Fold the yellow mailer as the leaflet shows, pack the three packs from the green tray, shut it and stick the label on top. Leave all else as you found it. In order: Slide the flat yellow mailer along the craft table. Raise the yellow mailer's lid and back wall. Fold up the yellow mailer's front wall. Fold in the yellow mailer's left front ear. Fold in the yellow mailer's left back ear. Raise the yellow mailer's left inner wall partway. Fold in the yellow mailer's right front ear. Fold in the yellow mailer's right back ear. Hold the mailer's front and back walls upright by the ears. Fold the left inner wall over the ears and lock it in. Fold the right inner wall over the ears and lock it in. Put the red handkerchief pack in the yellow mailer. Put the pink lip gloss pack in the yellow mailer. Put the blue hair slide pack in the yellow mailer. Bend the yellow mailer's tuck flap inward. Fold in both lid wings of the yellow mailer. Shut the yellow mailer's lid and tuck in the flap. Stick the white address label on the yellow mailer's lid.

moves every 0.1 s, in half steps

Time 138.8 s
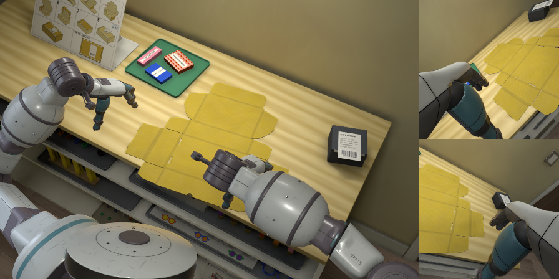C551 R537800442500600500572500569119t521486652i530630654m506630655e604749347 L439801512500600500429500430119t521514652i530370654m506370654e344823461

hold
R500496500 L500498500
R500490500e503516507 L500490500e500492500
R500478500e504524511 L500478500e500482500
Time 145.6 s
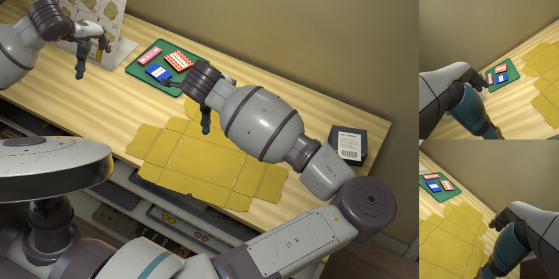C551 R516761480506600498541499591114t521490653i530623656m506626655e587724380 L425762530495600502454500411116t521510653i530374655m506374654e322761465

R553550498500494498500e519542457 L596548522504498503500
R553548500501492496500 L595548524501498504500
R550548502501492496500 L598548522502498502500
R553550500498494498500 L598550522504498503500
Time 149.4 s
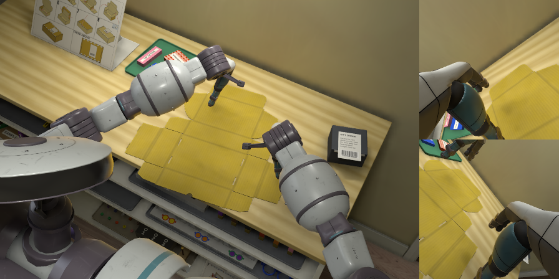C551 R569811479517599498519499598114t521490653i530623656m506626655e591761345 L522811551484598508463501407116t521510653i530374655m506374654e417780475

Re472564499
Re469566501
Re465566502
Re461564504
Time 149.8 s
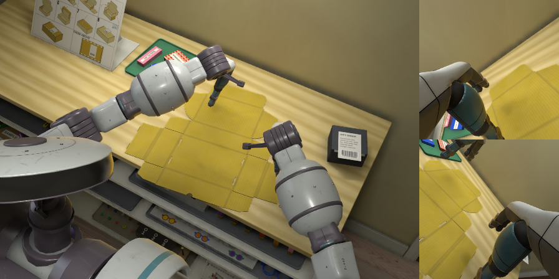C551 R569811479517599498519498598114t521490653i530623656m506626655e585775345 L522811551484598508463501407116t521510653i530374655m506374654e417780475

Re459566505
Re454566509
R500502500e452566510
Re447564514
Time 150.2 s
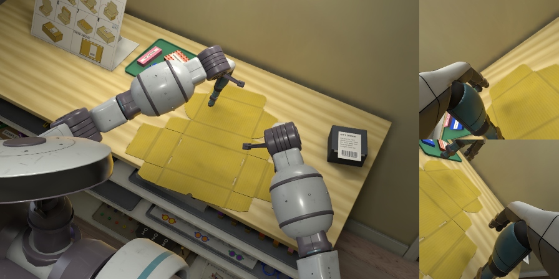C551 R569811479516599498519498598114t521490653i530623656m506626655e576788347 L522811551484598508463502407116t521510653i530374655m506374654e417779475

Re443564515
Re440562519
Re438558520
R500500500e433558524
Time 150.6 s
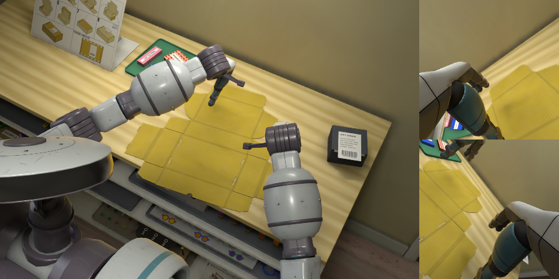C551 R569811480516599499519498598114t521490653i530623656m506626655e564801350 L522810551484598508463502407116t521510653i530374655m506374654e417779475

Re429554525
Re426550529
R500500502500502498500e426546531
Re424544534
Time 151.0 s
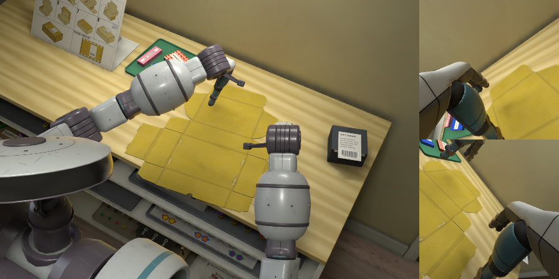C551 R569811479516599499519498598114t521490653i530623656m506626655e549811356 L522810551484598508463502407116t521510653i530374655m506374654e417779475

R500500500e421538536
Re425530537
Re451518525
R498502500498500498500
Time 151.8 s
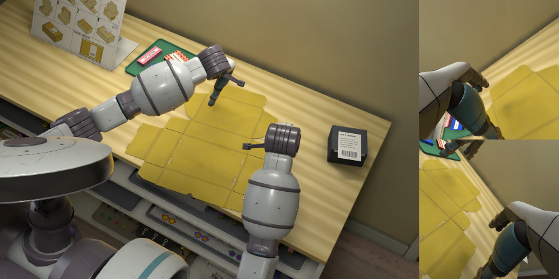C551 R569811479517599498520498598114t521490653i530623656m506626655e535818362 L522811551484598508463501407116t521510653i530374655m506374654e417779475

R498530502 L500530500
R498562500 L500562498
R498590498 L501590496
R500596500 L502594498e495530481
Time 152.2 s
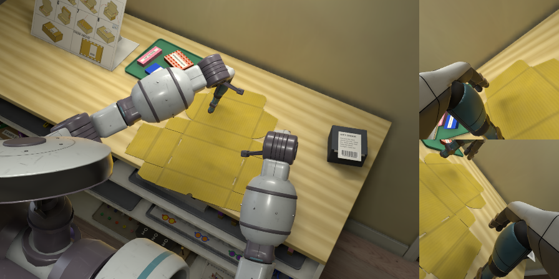C551 R568819479517599498520499598114t521490653i530623656m506626655e533821358 L522819551484598507463501407116t521510653i530374655m506374654e417784473

R498592500 L500590500e497524483
R498584500 L498582500
R500572500 L500570500
R500564498 L500562498
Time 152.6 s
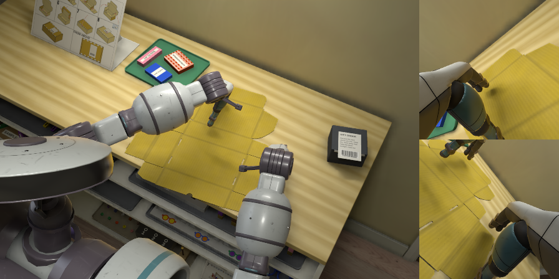C551 R568839479517599498520499598114t521490653i530623656m506626655e529824353 L522838551484598508463501407116t521510653i530374655m506374654e418788470

R500542498 L500542498
hold
L500500502
R498502500
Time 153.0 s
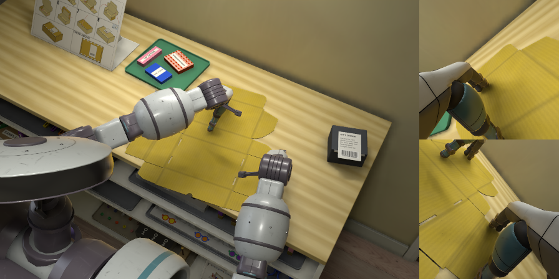C551 R568844479517598498520498598115t521490653i530623656m506626655e528825351 L523843550484598508463502407116t521510653i530374655m506374654e418790468

hold
hold
Ri500504499
hold
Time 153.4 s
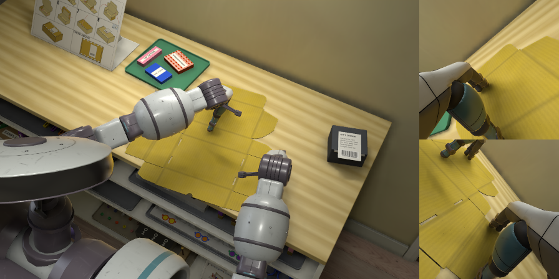C551 R568844479517598498520498598115t521490653i529625655m506626655e528825351 L522843550484598508463501407116t521510653i530374655m506374654e418790468

Ri501504498
Rt501501500
Ri500501500
hold
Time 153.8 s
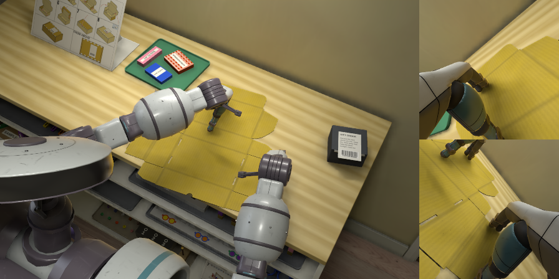C551 R568844479517598498520498598116t521490652i530626655m506626655e528825351 L522843550484598508463501407116t521510653i530374655m506374654e418790468

R500504500i500502499 L498502500
R502508500 L498510500
R502512500 L498516502
R502512500 L500516502
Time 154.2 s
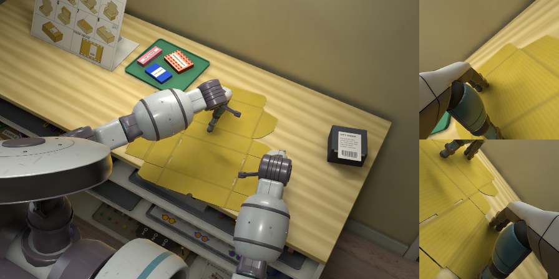C551 R568845479517598498520498598117t521489652i530627654m506627655e528825351 L522844550485598508463502407116t521510653i530374655m506374654e418790468

Rt501502500 L498516502
Rt501503500i500499501
Rt502505501m500499500 Li500501500
R502512502i500498501 L500514502
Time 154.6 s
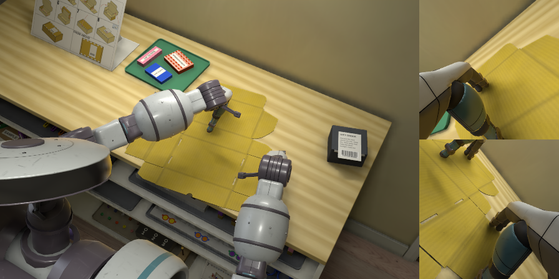C551 R568845479517598498520498598117t521490652i530627654m506627654e527825351 L522844550485598509463502407116t521510653i530373654m506374654e418790468

hold
Rm500498500
Lt501499500
Ri500498500 Li501502500
Rt503505501
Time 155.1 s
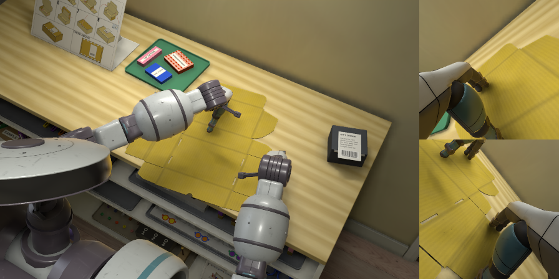C551 R568845479517598498520498598116t521490652i529627654m506627654e528825351 L522844550485598508463502407117t521511653i530373654m506374654e418790468

R497512491500502500500 L497514493500502500500i501503501m501499501
R487512469500506500500i501497501 L494514477500506500500
R474512449500508500500m501498500 L490514460500508502500
R468512436500508500500i501495502 L486514447500510502500i500504501m500501500
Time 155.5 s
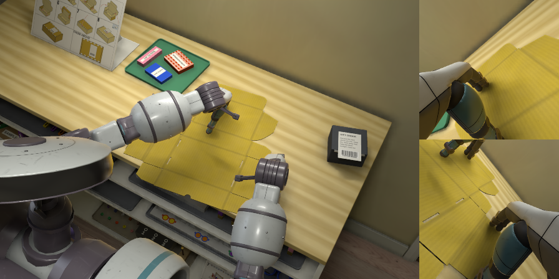C551 R565845474517598497523499597113t520494653i530628654m506627654e525827346 L521844547485598509460502408116t521509653i530373654m506372655e415792467

R466512434500510500500t505501501 L487514445500510500500t502501500m500502500
R468512434500510500500i500494502 L488514447500510500500
R468512436500508500500 L488514447500510500500t502501499m500502500
R468514436500508500500t505500500m499501500 L489514445500510502500t503501499e461518490
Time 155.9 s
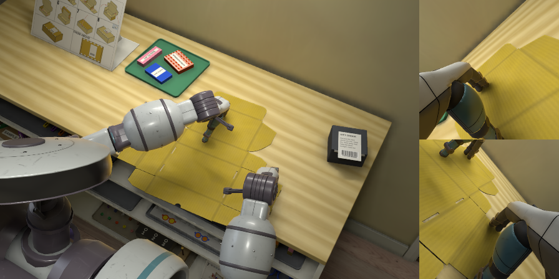C551 R558845461517598496528499596111t521494653i530627655m506625654e519831335 L519844536486599510454502411115t521509653i530374654m506374655e407797465

R466514436500510500500t505500500i500495501 L488514447500508502500i500503501e463516490
R467514438500510500500t506501500 L490514450500508500500t503498501i500504502e465516488
R473512451t506501501i500494501 L490514460500506500500t504495502
R486512473500504500500 Lm500499500
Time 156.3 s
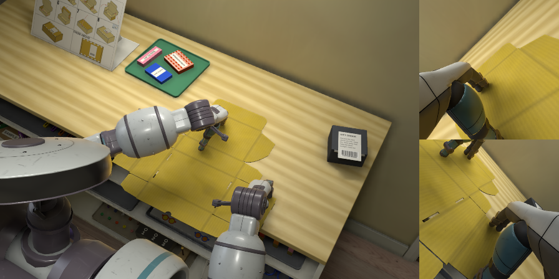C551 R552845449517598495534499594112t522494653i530627654m506626654e513834325 L517844527486598510450502414115t521509652i530374655m506374655e401799463

R497514491 L499514492t504496501
L500514498500500500500
Rt505499500
Ri499496501
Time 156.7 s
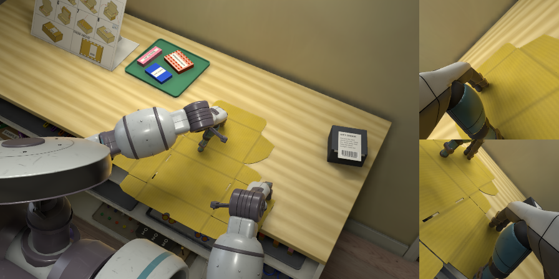C551 R551844448517598495534498594110t522495653i530625654m506626654e512834324 L516844526486598510449502414114t521508653i530373655m506373655e400800463

Lt505497501
Rt505500500i499497501
hold
Li500505502m500501500
hold
Ri500497501 L500508500
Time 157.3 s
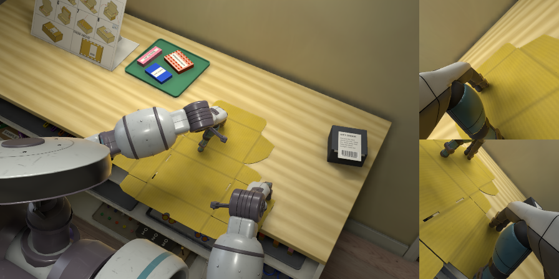C551 R551844448517598495534499594110t522495653i530625655m506626654e512834324 L516844526486598510449502414113t521508653i530374655m506374654e400800463

R502518498 L500480500t505497501
R502520498i500498501 L505446505498500500500
R500522498 L520420528490500496500t500501500i500500499
R500524498 L534416552483498495500t497504500i500495499
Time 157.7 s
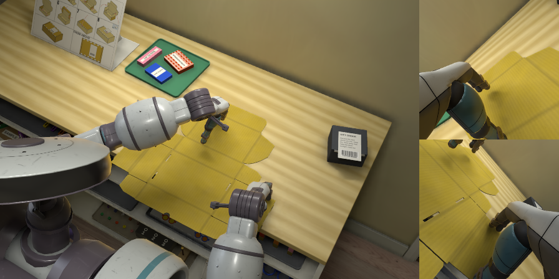C551 R551845448517598495534499594110t522495653i530625655m506626654e512834324 L518833529487599506449499414109t525507653i530381657m506374655e402797466

Ri500499500 L545430570474498496500t496504500i500494498m500499500
R502524498 L550440577473498494500
L547452572475498494500e576430533
Rt505500500 L537462559481500495500
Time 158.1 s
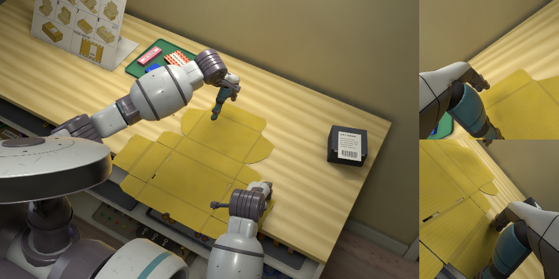C551 R551845449517598496534498594110t522494653i529623656m506626654e512834324 L528821543490599488450484415113t521510653i530379656m506373655e418783473

Rt505501500i501502499 L521478534490500496500
Rt506501501
Rt506502501i501503499
Ri501503498
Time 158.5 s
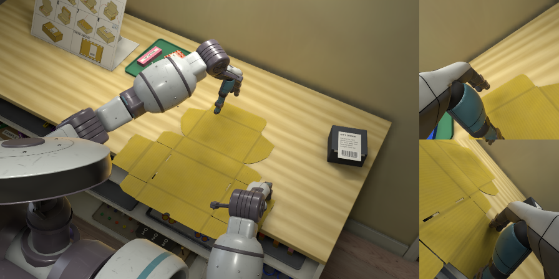C551 R551845448517598495534498594110t522495653i530624655m506626654e512834324 L529818545491599485450483415113t521510653i530379656m506373655e422779474

Ri501503498 L502502502500500500500
Ri501504498
Ri501504497
Ri501505497 Lt502500500i500491497
Ri501505497 Lt526488502i501485495m500494500
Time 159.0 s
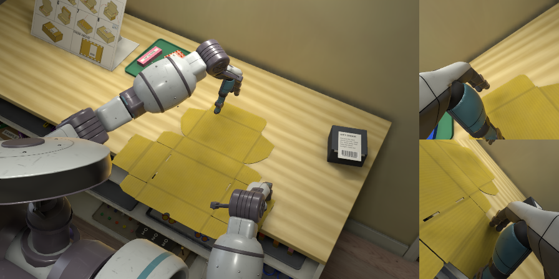C551 R551845448517598495534499594111t522495653i530628653m506626654e512834324 L529818545491599485450483415114t524509653i530377656m506373655e422779474

Lt561451493i504462481m500479497
Ri501500500 Lt570416471i507452470m500457486
Ri500498501 Lt538397448i506462472m501450475
Ri500497502m500501501 Lt493412448i504480482m501468482
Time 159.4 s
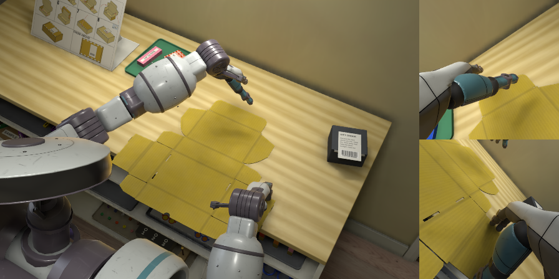C551 R551845448517598495534499594112t522495653i530629652m506626654e512834324 L529818545491599485450483415076t601427626i536332630m506329641e422779474

Lt475447467i502494493m500485488
Rt506500500i500498501 Lt481479488i501498497m500493493
Ri500498501m501501501 Lt490494498i499511507m500502501
Lt500501502i497538514m500529516
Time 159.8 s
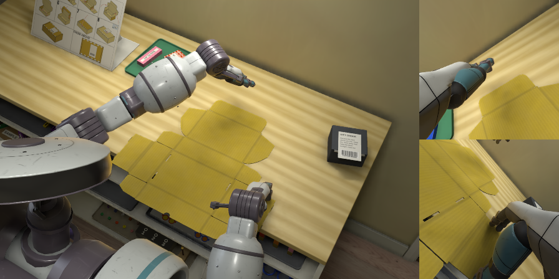C551 R551845448517598495534499594111t522495653i530628654m506625655e512834324 L529818545491599485450483415028t576375594i536335632m506317632e422779474

Rt506500500i499497501 Lt503504503i496561507m500561517
Lt503504503i498554494m500565505
Rm500502500 Lt503504502m501546492
Lt505504502i500510494
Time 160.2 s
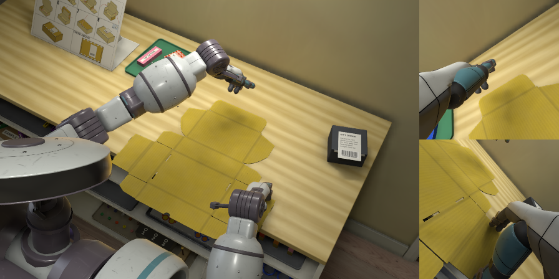C551 R551845448517598495534498594111t522495652i530627654m506625655e512834324 L529818545491599485450483415000t580380597i534398631m507391640e422779474

Rt505501501 Lm500508496
Ri500497501m501502500
Rm501503500
R500524498502500500500t506500500 L505506507
R500522498507500497500i500496501 L518512527
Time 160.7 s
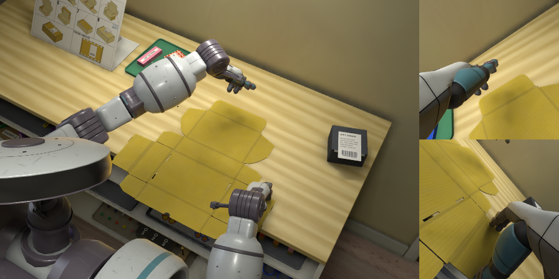C551 R551845448517598495534499594111t522495653i530627654m506626654e512834324 L529818545491599485450483415000t584382599i533399629m507395638e423779474

R501520496511500496500 L531520548
R499520494515502492500t506500500 L539532561
R499520494518502491500t505500500m500499500 L537544559500500500500
R499520494520500489500m499498500 L526556541
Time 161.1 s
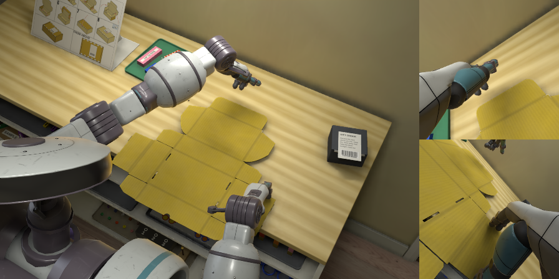C551 R551844448521598503534490593113t521494652i530627654m506628655e510835319 L536824556491598484450482415000t584382599i533399629m507395638e436770474

R499520494520500489500 L515560523
R499520494518500491500t504501500 L506568511
R501520496515500492500 L505564507
Ri500495502 L504564503
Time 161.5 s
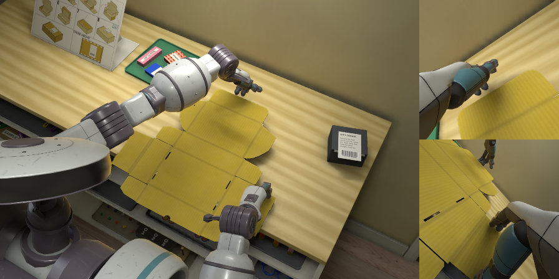C551 R550843447527596512533479592112t521495652i530627654m505627654e506835312 L537836559491598484450482415000t584382599i533399629m507395638e442769471

L502556502
L502536500
Rt505500501
Rm501499500 L502504502
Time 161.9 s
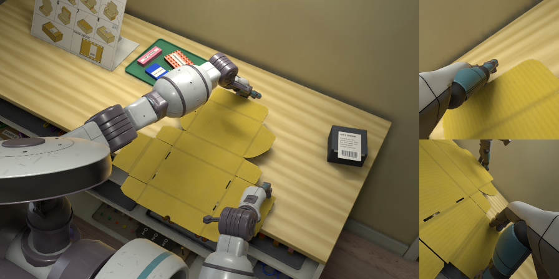C551 R550843447527595513533478592112t521494652i530626655m505627654e506835311 L538843559491598485450483415000t584382599i533399629m507395638e444770470

Ri500495501
hold
hold
Rm499500500 L492504485
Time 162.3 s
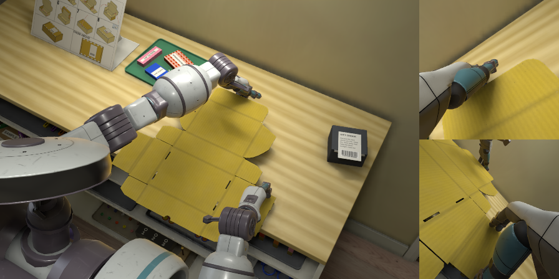C551 R550843447527595513533478592111t521494652i530626654m506626654e506835312 L537843559491598485450483415000t584382599i533399629m507395638e444770470

L481502467
L473498457e429554503
L474482459e433542503
L481450465504500499500e434532508
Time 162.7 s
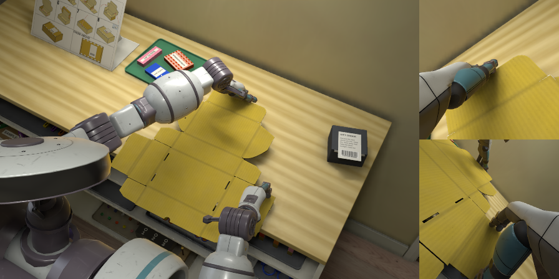C551 R550843448527595513533478592111t520494652i530626655m505626654e506835311 L533841552492599486450484415000t583382598i533399629m507395638e431780470

L483424469511500496500e430528507
L483400469520500489500e420526507
L479400464525500486500
R506526501498502502500 L473410453527500484500i500501501
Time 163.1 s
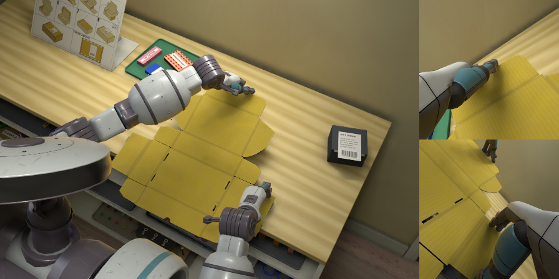C551 R550843448527595514532477592112t520494652i530626655m505626654e506835311 L529823545499600499450499414000t583382598i533398629m507395638e414786471

R508526503491502505500i499496501 L470414445529500484500
R507528505489502506500 L466420438531500485500i500502500
R507528505487502508500 L463428431529500484500i500503500
R508528503487502508500i499496501 L459434427527500486500
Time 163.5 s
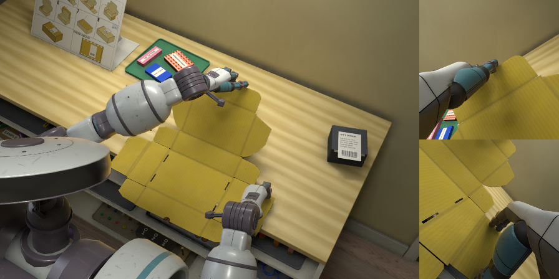C551 R550844448524597508533485593112t520494652i530626655m505626654e509835316 L523807535510598518451521415000t583382599i533398630m507395638e397794468

R508528503487502508500 L458440422522500489500e430524483
R508528503487502508500 L456448420515500492500e439516486
R506528503487502506500 L455454418509500495500i499501499e447512487
L453460415504502499500e455510489
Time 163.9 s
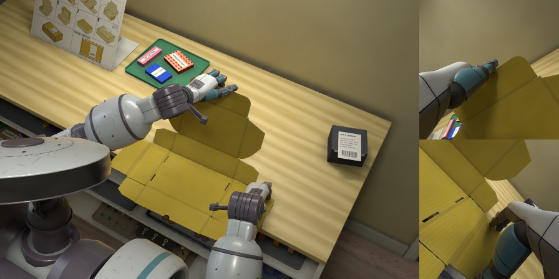C551 R551845448518598497533497594112t520494652i530626655m505626654e512834323 L513794517519593532453537420000t583382599i533401630m507395638e384798465

R504524499498502502500 L451466413500504502500e457506489
Ri499497501 L447476412498508502500i500500499e451504488
Ri499497501 L448482410498512502500e443502487
L443492412495520505500i501500499e429496488
